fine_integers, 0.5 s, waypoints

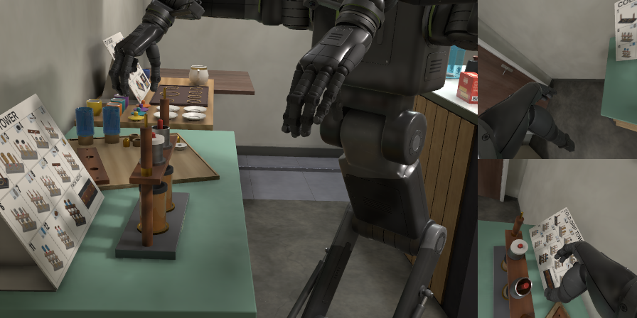R 465 -299 306, 0 0 -100, 100 2 0, 64, tips 15 7 124, 24 86 126, 7 87 125, -10 39 64, -22 40 59. L 511 199 344, 0 0 -100, -100 0 0, 96, tips 15 12 123, 21 -106 124, 4 -106 125, -13 -107 122, -28 -104 102. Base. Camera 1139 632 528, -70 -65 -31, -69 72 4
46485,-29899,30591,21912,22452,40,6435,1488,717,12431,2355,8646,12574,665,8658,12512,-979,3941,6449,-2175,3963,5912,51127,19937,34426,22221,-22200,19,9600,1507,1198,12309,2108,-10566,12423,399,-10620,12530,-1253,-10689,12155,-2813,-10438,10221,0,0,0

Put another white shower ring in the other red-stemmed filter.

39273,-39583,30478,21921,22482,-30,6450,1488,734,12423,2352,8664,12573,659,8674,12596,-977,4008,6619,-2158,3961,5923,51118,19900,34435,22226,-22205,8,9600,1507,1198,12309,2108,-10566,12423,399,-10620,12530,-1253,-10689,12155,-2813,-10438,10221,-13,7,-4
